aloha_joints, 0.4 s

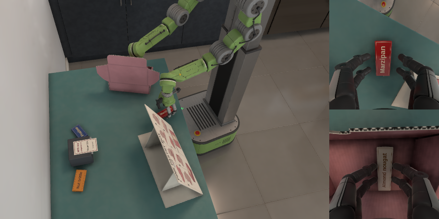R joints -16 13 29 38 28 -95 -105, 530 -65 25, 0 0 -100, -86 50 0, 35, tips 19 -24 147, 18 28 146, -18 26 146, -18 -25 146. L joints 1 -13 50 45 31 -99 -49, 469 208 33, -1 0 -100, -20 98 0, 62, tips 19 39 147, 18 -39 147, -18 -39 147, -18 39 147. Torso joints 832. Base. Camera 963 1123 1428, -28 -53 -80, -91 42 4
[0.026, -0.233, 0.880, 0.789, 0.533, -1.733, -0.862, 0.49, 0.019, 0.039, 0.147, 0.018, -0.039, 0.147, -0.018, -0.039, 0.147, -0.018, 0.039, 0.147, -0.288, 0.219, 0.498, 0.664, 0.497, -1.651, -1.831, 0.28, 0.019, -0.024, 0.147, 0.018, 0.028, 0.146, -0.018, 0.026, 0.146, -0.018, -0.025, 0.146, 0.832, 0.000, 0.000, 0.000]

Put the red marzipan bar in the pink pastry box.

[0.025, -0.196, 0.819, 0.761, 0.500, -1.658, -0.893, 0.38, 0.019, 0.031, 0.147, 0.018, -0.031, 0.147, -0.018, -0.032, 0.147, -0.018, 0.031, 0.147, -0.270, 0.032, 0.828, 0.788, 0.670, -2.018, -1.605, 0.55, 0.019, -0.044, 0.147, 0.018, 0.047, 0.146, -0.018, 0.046, 0.146, -0.018, -0.045, 0.146, 0.832, 0.000, 0.000, 0.000]
